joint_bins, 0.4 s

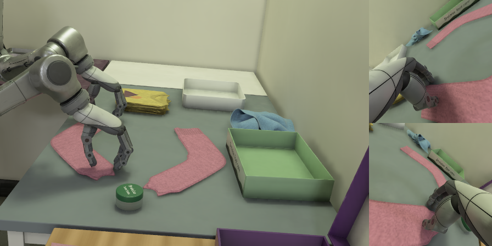R joints -6 17 -39 127 -11 -81 33, 429 -136 24, 0 0 -100, 99 13 0, 38, tips 14 24 134, 25 78 135, 6 78 135, -11 78 131. L joints -12 14 -41 129 -24 -85 44, 392 154 24, 0 1 -100, -99 -13 0, 37, tips 14 -24 134, 25 -77 135, 6 -78 135, -11 -78 131. Torso joints 797. Base. Camera 534 -1009 467, 8 93 -36, 100 -5 8

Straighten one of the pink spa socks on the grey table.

126 128 128 122 127 135 129 93 128 128 128 128 128 128 128 128 128 128 128 128 127 128 128 122 128 134 130 91 128 128 128 128 128 128 128 128 128 128 128 128 128 128 128 128
